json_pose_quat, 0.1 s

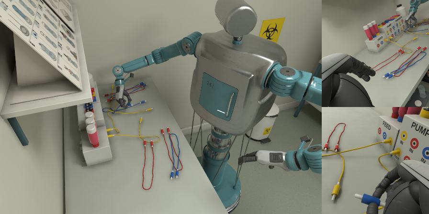R 335 -474 67, -28 44 -85, 92 39 -9, 2, tips 18 34 106, 19 57 108, 6 45 63. L 292 327 250, -18 -34 -92, -64 75 -15, 96, tips 15 12 123, 21 -106 124, 4 -106 125. Base. Camera 920 491 978, -51 -58 -64, -75 66 0
{"right": {"position": [0.335, -0.474, 0.067], "rotation": [0.247, -0.542, -0.796, -0.108], "gripper": 0.002, "thumb": [0.018, 0.034, 0.106], "index": [0.019, 0.057, 0.108], "middle": [0.006, 0.045, 0.063]}, "left": {"position": [0.292, 0.327, 0.250], "rotation": [0.143, 0.325, -0.926, 0.131], "gripper": 0.096, "thumb": [0.015, 0.012, 0.123], "index": [0.021, -0.106, 0.124], "middle": [0.004, -0.106, 0.125]}, "base": [0.000, 0.000, 0.000]}

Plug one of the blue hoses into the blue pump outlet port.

{"right": {"position": [0.352, -0.470, 0.071], "rotation": [0.224, -0.679, -0.684, -0.145], "gripper": 0.000, "thumb": [0.020, 0.049, 0.098], "index": [0.021, 0.043, 0.099], "middle": [0.006, 0.045, 0.062]}}
